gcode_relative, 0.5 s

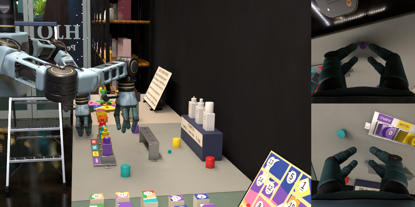R 482 -210 150, 0 0 -100, -27 96 0, 28, tips 18 -22 131, 19 22 131, -19 22 131, -19 -22 131. L 342 229 21, 8 -2 -100, 23 97 0, 25, tips 19 20 131, 19 -21 131, -19 -21 131, -19 19 131. Base. Camera 314 -1676 523, 18 97 -19, 98 -18 2

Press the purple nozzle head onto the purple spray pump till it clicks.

T1 G91 G1 X0.0 Y0.0 Z0.0 A0.0 B0.0 C0.0 S28.0
T2 G91 G1 X-0.2 Y0.4 Z-2.0 A0.0 B0.0 C0.0 S11.1
T2 M100 (thumb) 0.0 -6.3 0.0
T2 M100 (index) 0.0 5.8 -0.1
T2 M100 (middle) 0.0 5.8 0.0
T2 M100 (ring) 0.0 -6.4 0.0
